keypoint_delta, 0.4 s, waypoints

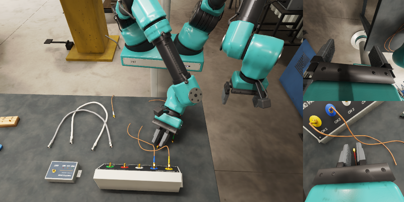R 20 606 354, -43 55 -72, -86 1 51, 18. L 299 484 444, 0 100 0, -99 0 14, 94. Camera 633, -1 74 67, 100 1 0

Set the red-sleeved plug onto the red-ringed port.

R500505500485500509516499490
